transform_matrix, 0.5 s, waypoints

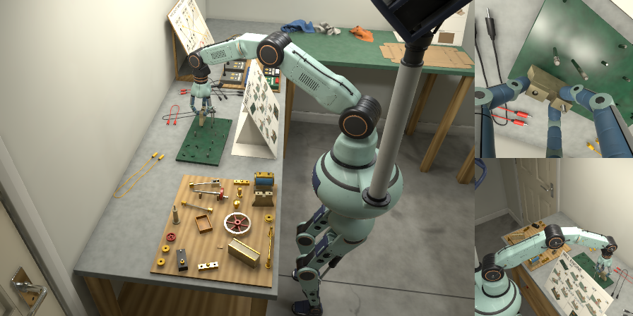R 600 -261 953, 0 2 -100, 0 100 2, 34, tips 0 -43 146, 13 10 147, -13 9 147. Base. Camera 298 1094 1853, 8 -76 -65, -99 -12 3
matrix: -1.000 0.001 -0.005 0.600 0.001 1.000 0.018 -0.261 0.005 0.018 -1.000 0.953; gripper: 0.034; thumb: 0.000 -0.043 0.146; index: 0.013 0.010 0.147; middle: -0.013 0.009 0.147
base: 0.000 0.000 0.000

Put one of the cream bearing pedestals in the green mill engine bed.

matrix: -1.000 0.000 -0.005 0.600 0.000 1.000 0.018 -0.261 0.005 0.018 -1.000 0.941; gripper: 0.019; thumb: 0.000 -0.039 0.145; index: -0.003 0.005 0.139; middle: 0.002 0.006 0.140
